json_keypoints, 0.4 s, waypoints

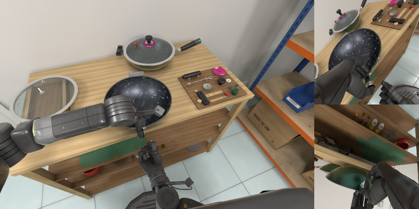R 334 -33 54, 91 2 41, 39 29 -88, 0, tips 17 40 106, 18 59 107, 7 44 68, -10 41 60, -22 40 54. L 366 -4 90, -23 -7 -97, -96 17 21, 42, tips 15 -17 124, 21 -76 125, 4 -72 125, -12 -71 122, -27 -71 109. Base. Head -10 52. Camera 64 -13 632, 61 -11 -79, -17 -98 0
{"right": {"points": [224.9, -35.8, 4.6, 330.5, -36.3, 62.5, 338.2, -30.5, 45.0], "thumb": [17.5, 40.1, 105.8], "index": [18.3, 58.7, 107.4], "middle": [6.8, 43.9, 68.0], "ring": [-9.7, 41.2, 60.0], "little": [-21.6, 40.0, 54.5]}, "left": {"points": [393.7, 4.3, 206.3, 336.4, 1.8, 96.3, 396.4, -8.9, 83.0], "thumb": [15.4, -16.7, 124.3], "index": [21.4, -76.5, 125.0], "middle": [3.9, -71.6, 125.4], "ring": [-12.2, -71.4, 121.6], "little": [-27.4, -71.0, 109.2]}, "base": [0.0, 0.0, 0.000], "head": [-0.174, 0.909]}

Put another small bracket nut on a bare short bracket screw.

{"right": {"points": [253.1, -19.0, 16.9, 358.9, -19.2, 74.3, 366.5, -13.3, 56.8], "thumb": [17.1, 41.2, 105.0], "index": [18.4, 56.7, 107.2], "middle": [6.8, 43.9, 68.1], "ring": [-9.8, 41.2, 60.0], "little": [-21.3, 40.1, 54.6]}, "left": {"points": [394.1, 4.9, 204.9, 343.2, 1.0, 93.7, 389.2, -7.1, 83.2], "thumb": [15.3, -28.7, 122.6], "index": [21.1, -72.2, 124.7], "middle": [4.2, -68.3, 125.0], "ring": [-12.0, -70.1, 121.7], "little": [-27.4, -70.9, 109.1]}, "base": [0.0, 0.1, 0.000]}
